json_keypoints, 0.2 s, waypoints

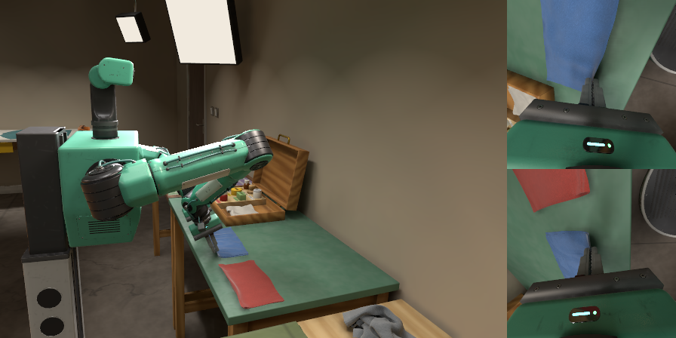R 407 68 24, 37 1 -93, -93 -3 -37, 2. L 403 254 24, 36 2 -93, -93 -4 -36, 2. Base. Camera 150 -1209 648, 29 93 -24, 96 -29 3
{"right": {"points": [363.2, 66.0, 135.8, 417.6, 68.0, 28.3, 396.8, 67.3, 20.1]}, "left": {"points": [359.7, 251.9, 136.0, 392.3, 253.4, 20.0, 413.1, 254.4, 28.0]}, "base": [0.0, 0.0, 0.000]}

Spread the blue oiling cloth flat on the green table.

{"right": {"points": [360.3, 65.2, 134.4, 416.5, 67.6, 27.7, 394.4, 66.9, 18.7]}, "left": {"points": [357.7, 250.6, 134.6, 390.2, 252.3, 18.4, 412.8, 253.3, 27.3]}, "base": [0.1, 0.0, 0.000]}
